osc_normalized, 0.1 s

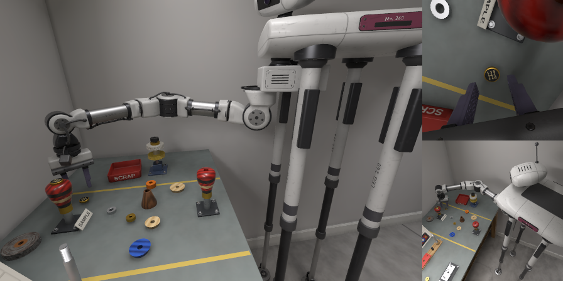R 836 277 67, -1 0 -100, 60 80 -1, 44. Base. Camera 300 753 421, 15 -93 -33, -99 -16 -2

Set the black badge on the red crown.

[0.008, -0.004, -0.046, 0.000, 0.000, 0.000, 0.20, 0.000, 0.000, 0.000]
